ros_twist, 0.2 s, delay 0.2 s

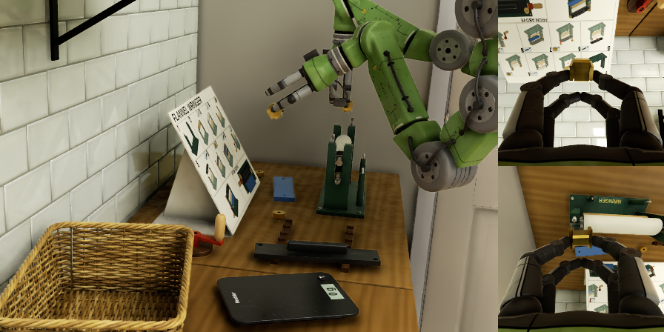R 606 -145 1144, 0 1 -100, -56 83 1, 26, tips 18 -20 146, 18 21 146, -18 5 141, -18 -5 141. L 545 220 1194, 72 41 -56, -48 88 3, 26, tips 18 21 146, 18 -21 146, -18 -6 141, -18 5 141. Base. Camera -361 1396 1442, 61 -74 -26, -76 -64 5

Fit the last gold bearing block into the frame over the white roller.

right_twist: {linear: {x: 0.004, y: -0.006, z: -0.001}, angular: {x: -0.02, y: -0.01, z: -0.04}}
right_gripper: {position: 0.011}
right_thumb: {thumb_x: 0.000, thumb_y: 0.000, thumb_z: 0.000}
right_index: {index_x: 0.000, index_y: 0.000, index_z: 0.000}
right_middle: {middle_x: 0.000, middle_y: 0.000, middle_z: 0.000}
right_ring: {ring_x: 0.000, ring_y: 0.000, ring_z: 0.000}
left_twist: {linear: {x: -0.086, y: -0.258, z: -0.039}, angular: {x: 0.36, y: -0.75, z: 0.02}}
left_gripper: {position: 0.011}
left_thumb: {thumb_x: 0.000, thumb_y: 0.000, thumb_z: 0.000}
left_index: {index_x: 0.000, index_y: 0.000, index_z: 0.000}
left_middle: {middle_x: 0.000, middle_y: 0.000, middle_z: 0.000}
left_ring: {ring_x: 0.000, ring_y: 0.000, ring_z: 0.000}
cmd_vel: {linear: {x: 0.000, y: 0.000}, angular: {z: 0.00}}
